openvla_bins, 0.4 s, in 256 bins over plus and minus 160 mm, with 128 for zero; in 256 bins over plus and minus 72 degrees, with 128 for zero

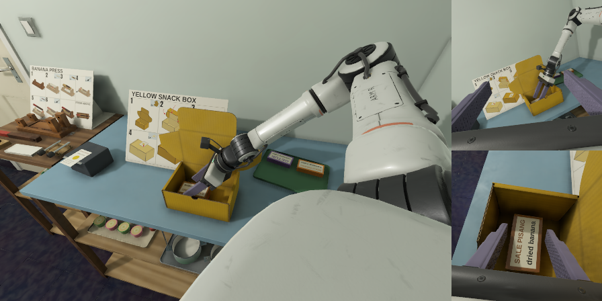R -114 121 683, -63 50 60, 26 -59 76, 67. L -347 97 141, 53 -46 71, 83 44 -33, 128. Base. Head -55 38. Camera 571, 0 -79 -61

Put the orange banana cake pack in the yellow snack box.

128 81 76 131 143 127 139 128 128 128 128 128 128 255 128 128 128 128 128
